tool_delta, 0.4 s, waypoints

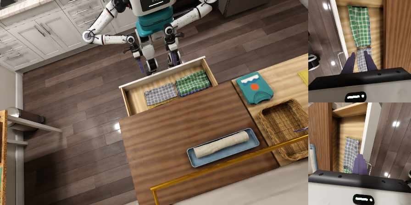R -256 1147 701, 18 79 -58, -24 61 75, 0. L 5 1079 713, 12 92 -38, 28 -40 -87, 36. Base. Camera 1976, -13 93 34, 99 14 0

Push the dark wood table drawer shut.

R490537525517500500500 L545492470498500500500
